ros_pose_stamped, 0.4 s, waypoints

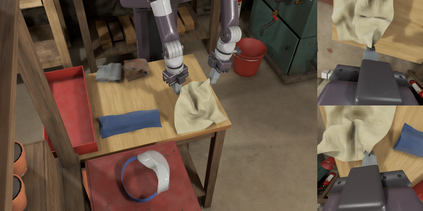R 557 -78 900, -1 9 -100, 36 -93 -9, 3. L 546 81 911, 4 -25 -97, -99 -13 0, 2. Base. Camera 1491 -367 1874, -66 15 -74, 24 97 -3
right_pose: {position: {x: 0.5565, y: -0.0779, z: 0.9005}, orientation: {x: -0.982, y: -0.183, z: -0.004, w: 0.045}}
right_gripper: {position: 0.0026}
left_pose: {position: {x: 0.5464, y: 0.0806, z: 0.9111}, orientation: {x: 0.745, y: -0.655, z: 0.097, w: 0.082}}
left_gripper: {position: 0.0018}
base: {forward: 0.0000, left: 0.0000, turn_left: 0.000}

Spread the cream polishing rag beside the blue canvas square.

right_pose: {position: {x: 0.5449, y: -0.0843, z: 0.9480}, orientation: {x: -0.990, y: -0.123, z: -0.003, w: 0.064}}
right_gripper: {position: 0.0010}
left_pose: {position: {x: 0.5410, y: 0.0871, z: 0.9545}, orientation: {x: 0.729, y: -0.676, z: 0.088, w: 0.069}}
left_gripper: {position: 0.0000}
base: {forward: -0.0001, left: 0.0000, turn_left: 0.000}
